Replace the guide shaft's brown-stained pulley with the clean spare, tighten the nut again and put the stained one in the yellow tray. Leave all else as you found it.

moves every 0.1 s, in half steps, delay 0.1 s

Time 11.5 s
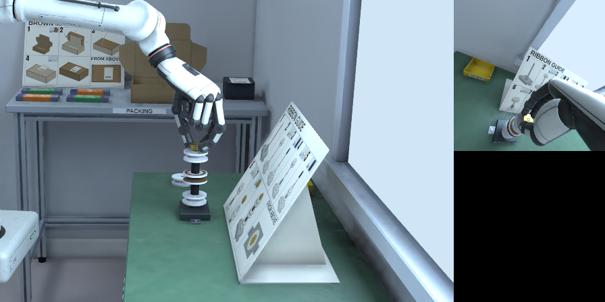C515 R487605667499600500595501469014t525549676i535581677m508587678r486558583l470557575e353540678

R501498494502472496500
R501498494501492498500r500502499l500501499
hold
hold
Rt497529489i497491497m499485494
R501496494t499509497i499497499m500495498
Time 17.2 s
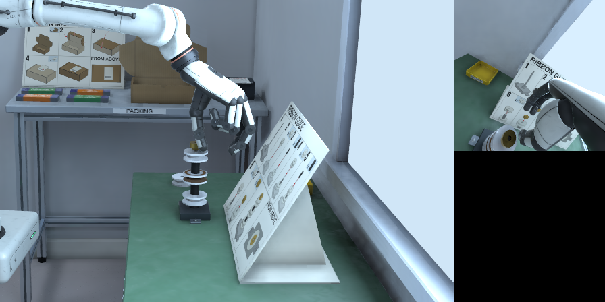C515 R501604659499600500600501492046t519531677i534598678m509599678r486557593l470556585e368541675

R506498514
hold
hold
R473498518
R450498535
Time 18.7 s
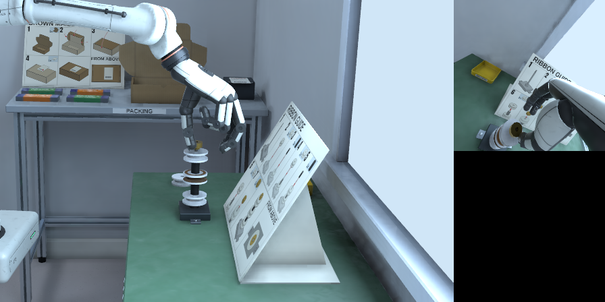C515 R495603661500600500600500492051t516527677i534598678m509599678r486557593l470556585e362540676

R507496544t507508500
R484500544t509503501
R465498529t508498501
R455500508t504494501
R458498485t501492501
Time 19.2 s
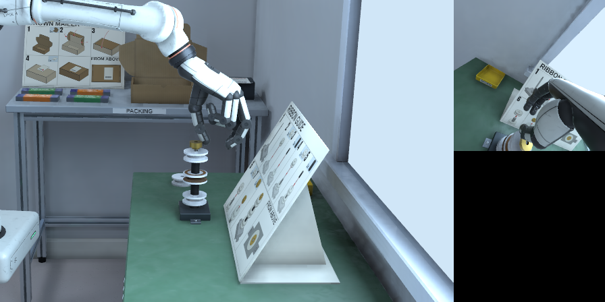C515 R498603670500600500600500492035t523542676i534598678m509599678r486557593l470556585e362540677

R466500469t498499501i500498500m500497500
R469502473t495499500i500495500m500495500
R471504487t494501500m500495500
R481502497i500495500m500495500
Ri500495500m500495500
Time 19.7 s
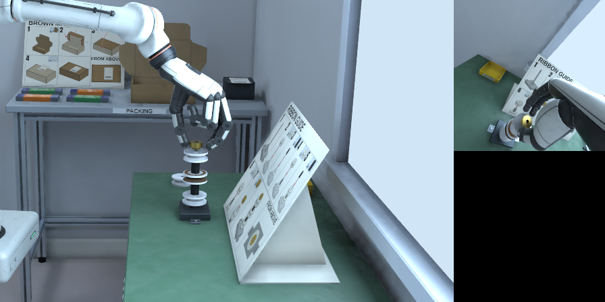C515 R488604666501600500600499492037t522536677i534594678m509594678r486557593l470556585e352540677

Ri500495500m500495500
Ri500495500m500495500
Ri500495500m500494500
Ri500495500m500498500
Rt500505499i499499499m499498499
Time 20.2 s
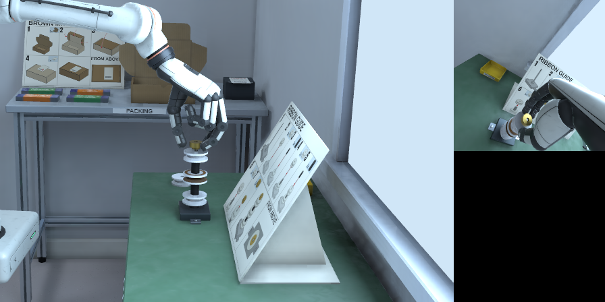C515 R487604666500600500600500492030t521535677i534587678m509587679r486557593l470556585e352540677

R497500501500496500500t501511498i499497499m499496498r499500498l500500498
R497500501502476501500t501516497i499494498m499494497r500500496l500500496
R496500498502456501500t501515496i499492497m500492496r500500496l501500496
R496498498502446501500r500500496l501501496
R498498499503442499500t501514497i498491498m500490497r500500496l501501496
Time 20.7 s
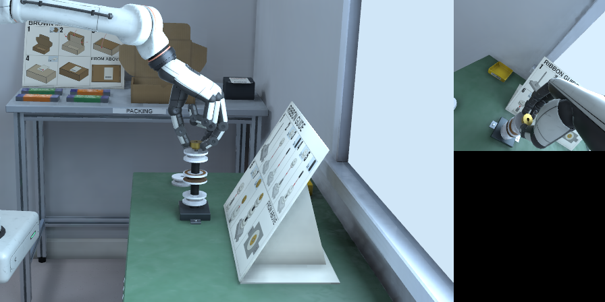C515 R487604666500600500600500509020t522544676i534584678m508585678r486557590l470556581e354540677

R498498499503438499500r500501496
R498496499503452499500r500501496l500501497
R498492499502478501500r499501496l500501497
R498490499
Rt500515495i499493497r499501497l500501497
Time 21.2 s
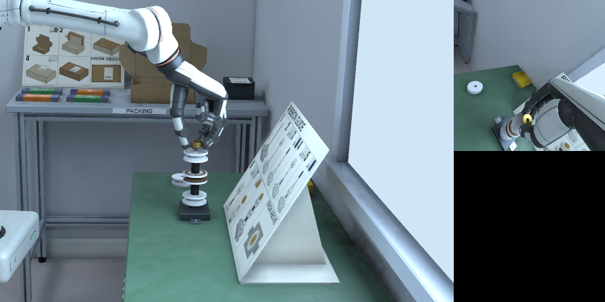C515 R488603667501600500586500551019t522543676i533583678m509584678r486558583l470558576e363540674

hold
hold
Rr500502499l500501499
R498494499
R498490499
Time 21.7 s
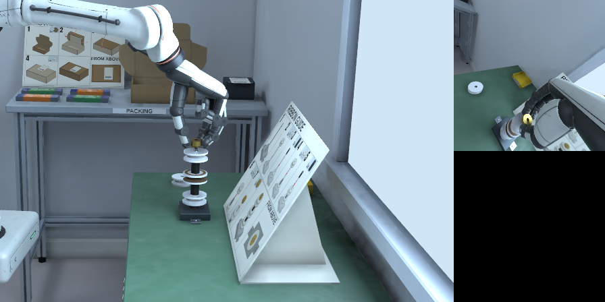C515 R488603666500600500586500551019t522544676i534583678m509584678r486559580l469559573e363540674

R498484499
R497480501
R493472505
R486458513
R469458534500502500500
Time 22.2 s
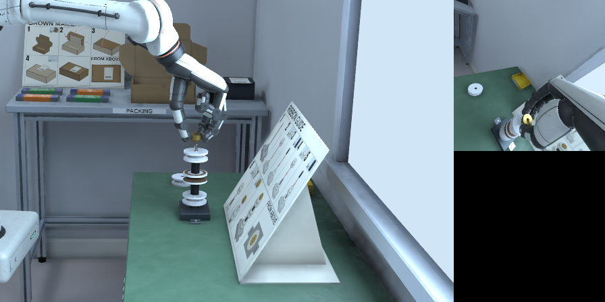C515 R487599667500600500586500550019t522544676i534583677m509584678r486560580l469560572e363540674

R448476561
R438502572500504500500
R445528564
R455558551500502500500
R467584537500504500500
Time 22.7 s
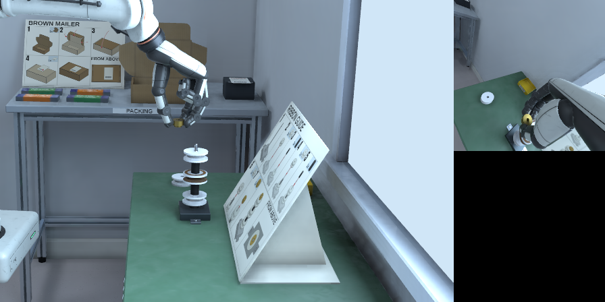C515 R475596681500600500588500548019t522544676i534583677m509584678r486560580l469560572e347540678

R475598527502504501500
R475602526502504501500
R476602524
R476602524500504500500
R481594519
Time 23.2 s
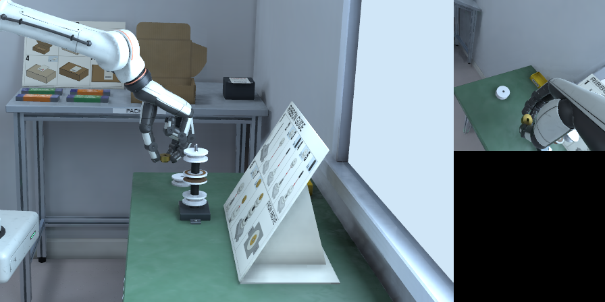C515 R468622690500600500589500545019t522544676i534583677m509584678r486560580l469560572e340540679

R489582512501502498500
R495564504
R497542501
R498522499t500507498i499497499m500495498
R499510497t500501500i500499500m500499500
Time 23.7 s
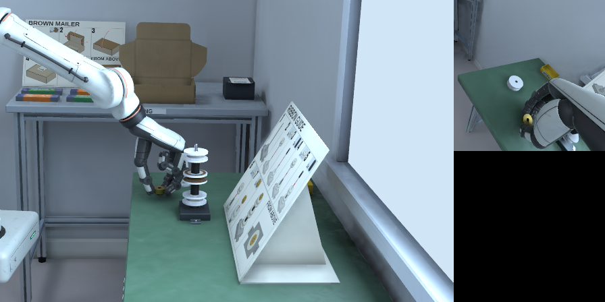C515 R465642693500600500590500543019t522544676i534583677m509584678r486560580l469560572e343540678

Rt500499500i500501500m500501500
R498500499t500499500i500502500m500502500
Rt500499500i500503500m500503500
Rt500498500i500503500m500504500
Rt500492500i500512500m500513500r500500504l501497503
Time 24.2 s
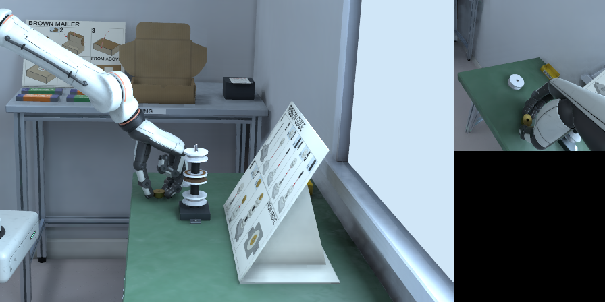C515 R465644693500600500590500543024t522540676i534585678m509586678r486560580l469560572e343540678

Rt500491500i500514500m500514500r500498505l500498504
Rt500495500i499513500m500512500r500496506l501497508
Rt499500500i499507500r500498508l501499505
Rt500503500
R500502500r500501505l501500502
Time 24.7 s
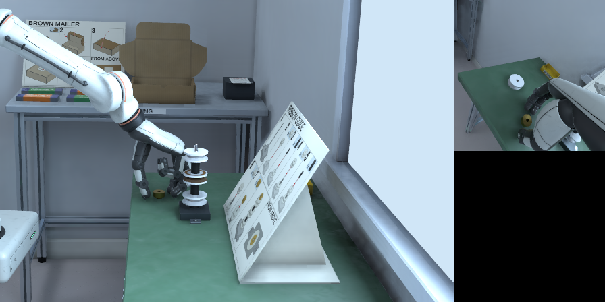C515 R465644693500600500590500543048t522533676i533602677m509602678r486557588l469556580e343540678

Ri500499500m500499500r500500503l500500502
Ri500503500m500502500l501499504
Rt500507499i500499500m500497499r500500499l501500501
Rt501514497i500495499m500494498r500500496l501501497
R501498498t501515496i500493499m500493498r500500497l501500497
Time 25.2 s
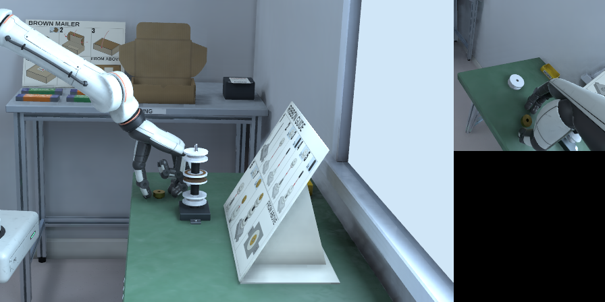C515 R465644693500600500590500543047t522535676i533603677m509602677r486557593l470556584e343540678

R501476498500502500500t500503499i500498500m500499500
R502448496500506500500t499485502i500508501m500509501r500500502l500499502
R506422492500512500500t499475503i501513501m500514502r500500503
R512408486500518500500t499480503l500500503
R517400480500522500500t500489501r500500502
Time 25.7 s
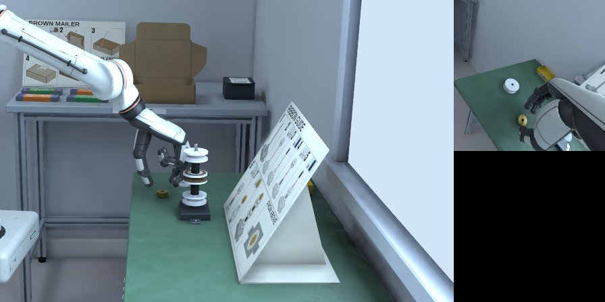C515 R466635693500600500592500539051t522533676i533606678m509605677r486557592l470555582e339540678

R520402474499524502500
R524404472497524501500t500499500l500500501
R524406472497522501500
R528408467500522500500
R534418461500522500500
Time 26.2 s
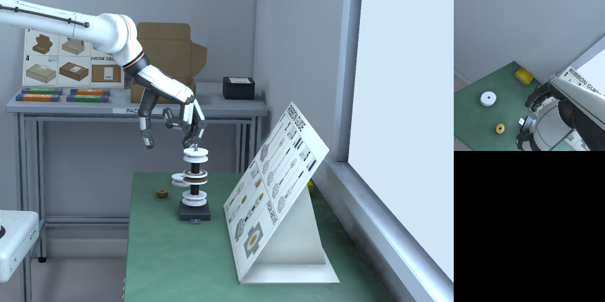C515 R471608686500600500598500518067t521522677i534610678m509610678r486557594l470555585e337541678

R546444445497522501500
R555472432497522501500
R556510430500522500500
R548538442498518499500
R529556466498512499500
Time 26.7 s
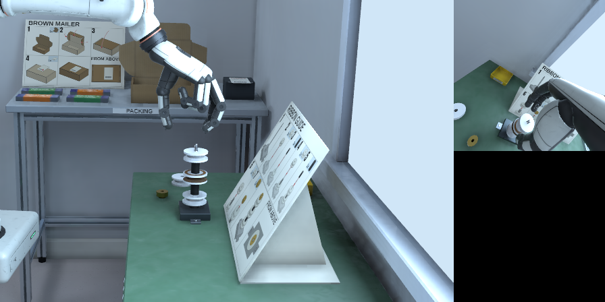C515 R483596671500600501600500497067t521522677i534610678m509610678r486557594l470555585e349540678

R510562485t500504500i500498501m500498501
R500552496t500506499i500496500m500496500
R498536499t500505500i500495500m500495500
R497518501t500504500i500495500m500495500
R497506501t500503500i500495500m500495500
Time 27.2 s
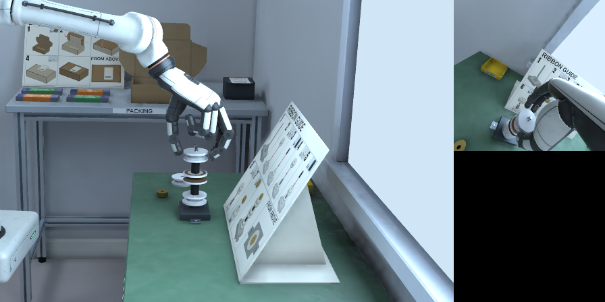C515 R488610666500600500600500492058t521527676i534606678m509606678r486557594l470555585e353540677

Rt500504500i500495500m500495500
Rt500504500i500495500m500495500
Rt500504500i500495500m500495500
Rt500499500i500495500m500500499
Rt500501500i500499500m500498499
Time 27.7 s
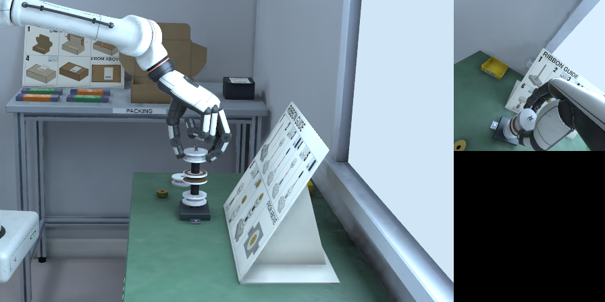C515 R488611667500600500600500492047t522531677i534599678m509600679r486557594l470555585e352540677

Rt500508499i499498500m500495499r500501498l501500499
Rt501515497i499495498m500492498r500500496l501501496
Rt501519496i499492498m500491497r500500496
R498496499t501517496r500500496l501501496
R498480499t501517496i499492498m500490497r500500496l501501497
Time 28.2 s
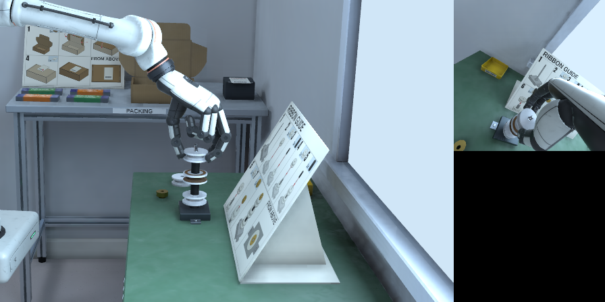C515 R488611667500600500600500492044t522533676i534597678m509599678r486557590l470556581e352540677

R501462498r500500496l500501497
R500446500r499501496l500500497
R498440499r499501496l500501497
R498460499
R498486499r500501497l500501497
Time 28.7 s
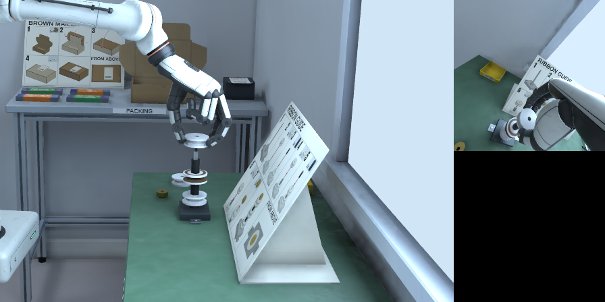C515 R487601667500600500600500492043t522534676i534597678m509599678r486557584l470558576e352540678

hold
Rr500502498l500501498
R498498495
R496492473r499502499
R494490447
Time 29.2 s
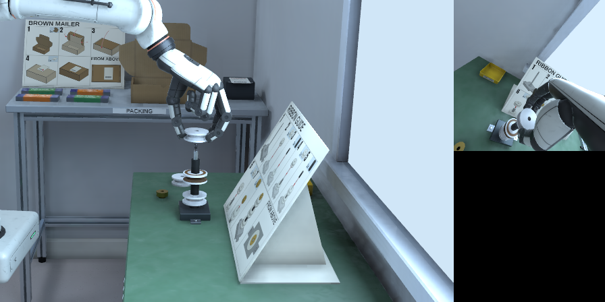C515 R487599667500600500600500492043t522534676i534597678m509599678r486559581l469559573e352540677

R489506425
R488534415
R490564427
R492586442
R492596451
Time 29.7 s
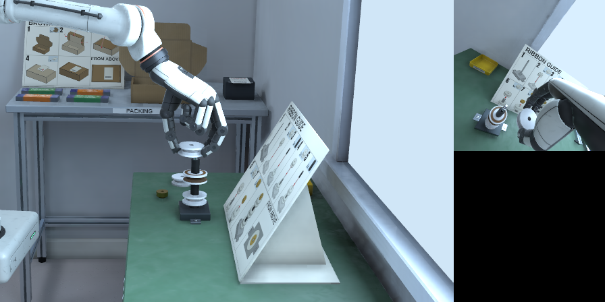C515 R485605648500600501600500492043t522534676i534597678m509599678r485560580l469560573e354540677

R491596452
R491596452
R491596457
R492588471
R494574486
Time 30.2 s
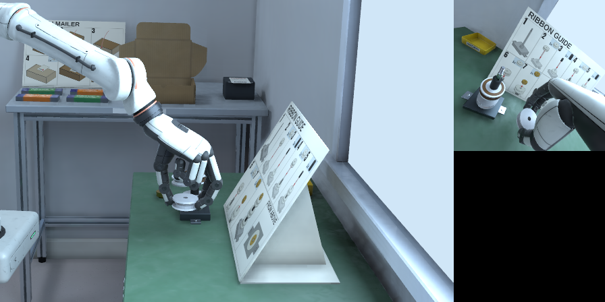C515 R484631635500600501600500492043t522534676i534597678m509599678r485560580l469560573e360540673

R498550495
R498530499t500512498i499494499m500493498r500501499
R499514502t500504500i500498500m500498500
R497504501t500499500i500501500m500501500r500499500
R497506501i500502500m500502500r500499500
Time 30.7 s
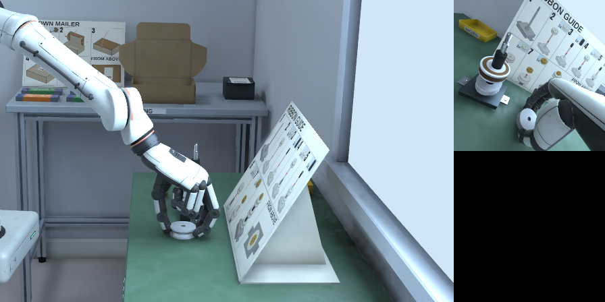C515 R483644633500600500600500492044t522533676i534597678m509599678r486561580l469560573e364541671

Rt500499500i500503500m500502500
Rt500498500i500503500m500503500
Rt500494500i500508500m500507500r500500502l500499502
Rt500488500i500513500m500511500r500499502l500500504
Rt499487500i500514500m500511500r500498508l500499505
Rt499489501i499511501m500508501r500499506l502497508
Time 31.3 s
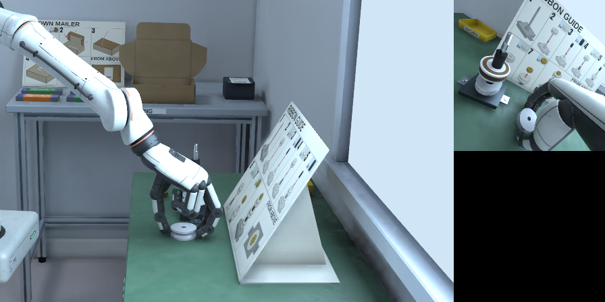C515 R483644632500600500600500492062t522525676i534607677m509609677r486559582l468559576e364541671

R499500502t500503501i500500501m500500501r500499510l502497508
R498476504t500514501i500490501m500490501
R501446507t500515500i500488500m500488500
R504416522t500513500i500488500m500488500
R506406541t500502499i500498499m500498499
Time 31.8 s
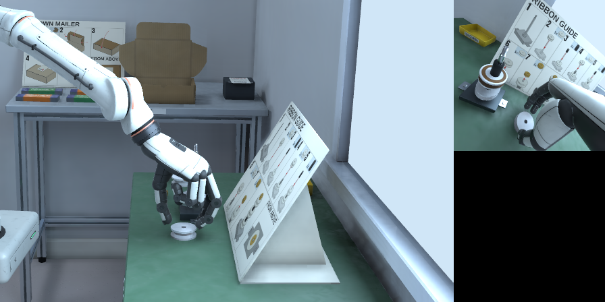C515 R484636634501600500600499492048t521533677i533602678m509602678r486557594l470556585e362540672

R507404560t501509498i500495499m500496499r500500497l500500498
R507412569t500503500i500495500m500495500r500500501l500499500
R507416573i500497500m500496500r500500501
R508416576t500498500i500501500m500501500
R509418574t500507498i500497499m500497499r500500498l501501499
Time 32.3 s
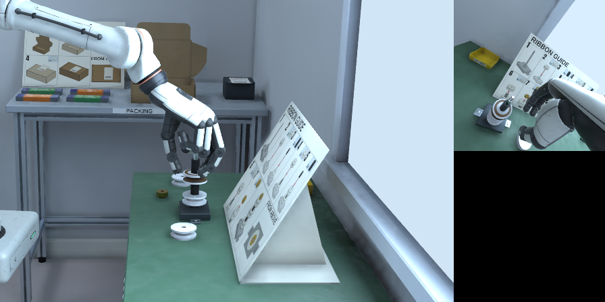C515 R485612651501600500600499492035t522539677i534595678m509595678r486557594l470555584e354540677

R510428568t500501500i500499500m500498500r499500500l501501500
R508464558t500502500m500499500r499500500
R505510543t500507498i499497499m500497499r500501497l500500497
R501552521t500498501i500500501m500500501r501500501l500500501
R499570506t500499500i500501500m500500501r500500501l500500501
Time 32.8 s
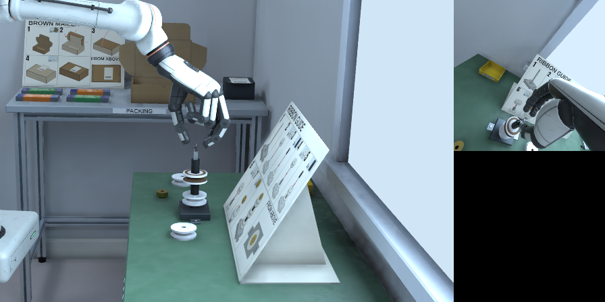C515 R488604666500600500600500492025t522546675i533593677m509592677r486557591l470556583e352540677

R498564499t500504500i500498500m500498500r500500498l501500499
R498542499t500503500i500496500m500496500r500500501l501500500
R498520499i500497501m500495500
Rt500501501i500497500m500496500r500500502l500500502
R498498499i500495500m500495500
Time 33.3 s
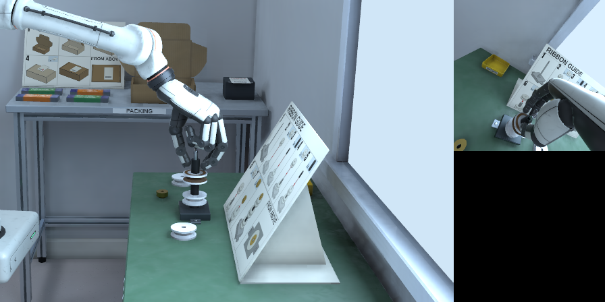C515 R488616667500600500600500492023t522546676i533591678m509589678r486557594l470556584e353540677

Rt500503500m500495500
Rt500504500i500496500m500495500
Rt500504500i500495500m500495500
Rt499499500m500501500
Ri500495500m500501500
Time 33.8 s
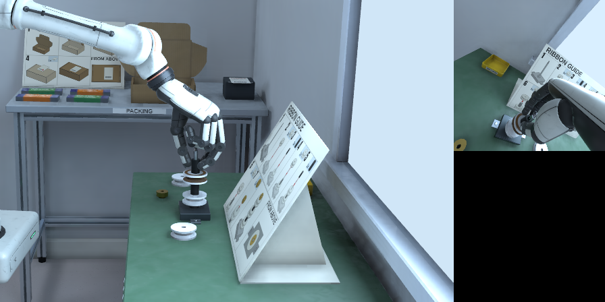C515 R488616667500600500600500492013t522549677i533583678m509583678r486557594l470556585e353540677

Ri500495500
Ri500495500
R498496499t500502500i500499500m500499500
R498484499t501508498i499498498m500496498r500500498l500500498
R498466499t501509498i499497498r500500496l501500496
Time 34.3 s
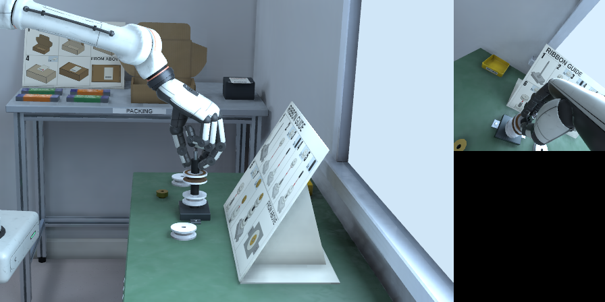C515 R488616667500600500600500492013t521547677i534578679m509584678r486557594l470556585e353540677

R498442499i499496498m500496498r500500496l501501496
R501426498t501509497i499495498m500496498r500500496l501501496
R501428498t501511497i499494498m500495498r500500496l501501496
R498440499t501513496m499494498r500500496
R498464499t501514496i499493498r500501496l500501497
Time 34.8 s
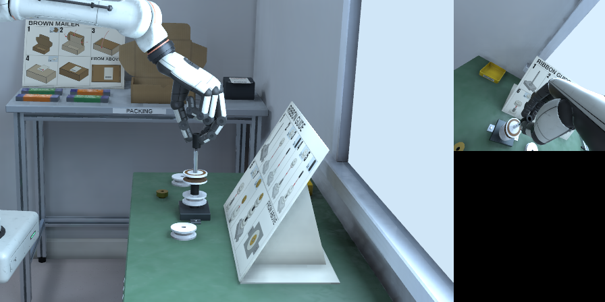C515 R488601666500600500600500492009t521550676i533578677m509582677r486557588l470557579e352540678

Rt501514496m500493497r500501496l500501497
Rt501515495i498492497m500493497r499501496l500501497
Rr499501497l500501497
R500500504t501511497i498494498m500494498r500501497
R506500523t501509497i499495498m500495498r500502498l500501498
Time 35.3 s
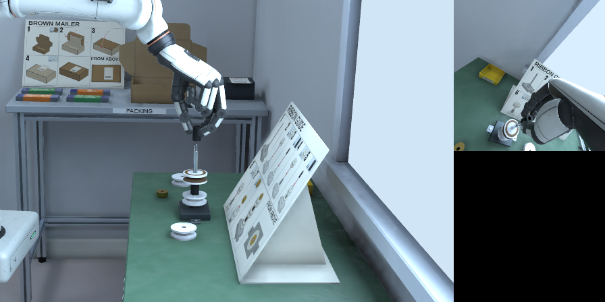C515 R487596666500600500600500492008t521551676i534578678m509582678r486558581l469559573e352540677

R512504547
R516522565r499502499
R519544573t502511497
R513566565t502512496i498494498m500494497
R511580553t502514496i498493498m499493497
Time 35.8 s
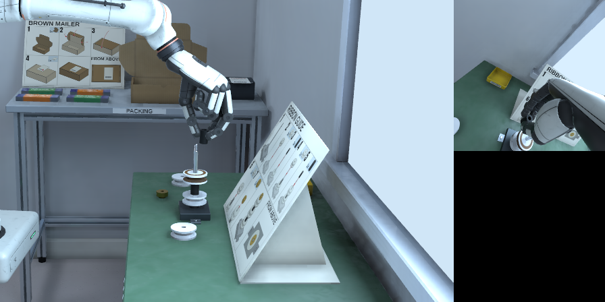C515 R492603682500600500600500492008t521551676i534578677m509582678r486560579l469560572e355540678

R510586546501498498500t502515496r500501500
R508588545i498492497
R507588539m500493497
R507590535
R503580524
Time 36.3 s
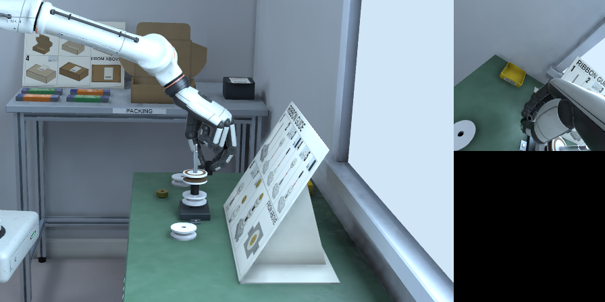C515 R495627694499600500600501493008t521551676i534578678m508582678r486561579l469560572e361540679

R501564512
R498544504
R498528499t501511497i499494498m500495498
R498512499t500504499i500498499m500498499
Rt500499500i500501500m500501500
